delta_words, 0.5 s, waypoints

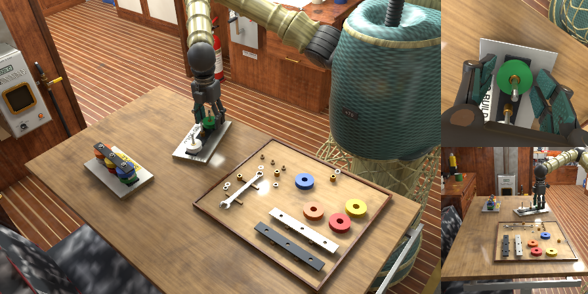R -104 755 1045, 0 100 0, 87 0 -49, 64. Camera 1653, -6 64 76, 100 9 0

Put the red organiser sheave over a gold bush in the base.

R right 11 up 74 near 14 cw 2
